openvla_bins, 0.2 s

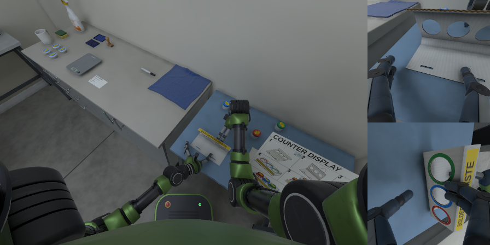R 221 79 846, -28 76 58, -54 38 -75, 59, tips 0 -39 137, 12 37 138, -12 38 138. L 83 156 848, 30 -49 82, 92 39 -9, 126, tips 0 75 145, 12 -74 147, -12 -74 147. Base. Camera 830, 0 -51 -86

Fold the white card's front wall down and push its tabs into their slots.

117 146 129 110 117 135 120 128 128 128 128 128 128 128 128 128 128 128 128 128 128 128 255 128 128 129 128 128 128 128 128 128 128 128 128
